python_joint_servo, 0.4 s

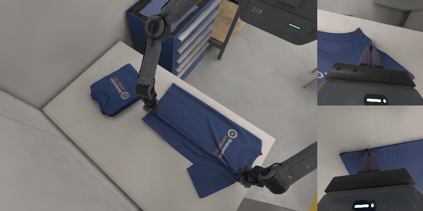R joints 50 30 -93 50 -49 -11 17, 474 -309 16, 0 0 -100, -100 0 0, 4. L joints 46 30 -84 47 -51 -15 9, 478 320 15, 0 0 -100, 100 0 0, 5. Torso joints 647. Base. Camera 733 15 1029, -29 -29 -91, -63 78 -5
right.servo_j([0.868, 0.528, -1.630, 0.878, -0.857, -0.196, 0.300])
right.gripper.move(0.004)
left.servo_j([0.804, 0.531, -1.463, 0.826, -0.891, -0.259, 0.164])
left.gripper.move(0.005)
torso.move(0.647)
base.move(0.000, 0.000, 0.000)

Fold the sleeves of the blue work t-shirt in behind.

right.servo_j([0.874, 0.621, -1.611, 1.049, -0.888, -0.256, 0.353])
right.gripper.move(0.000)
left.servo_j([0.795, 0.626, -1.441, 1.008, -0.927, -0.318, 0.229])
left.gripper.move(0.003)
